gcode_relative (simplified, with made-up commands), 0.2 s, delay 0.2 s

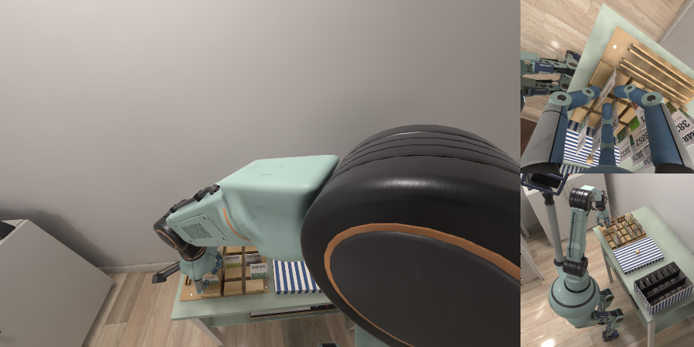R 275 342 75, 0 0 -100, 100 0 0, 24, tips 0 -20 147, 17 10 146, -17 10 147. Base. Camera 62 203 622, 77 -6 -64, -8 -100 0

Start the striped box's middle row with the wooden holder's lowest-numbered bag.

G91 G1 X0.0 Y0.0 Z-0.5 A0.0 B0.0 C0.0 S24.8
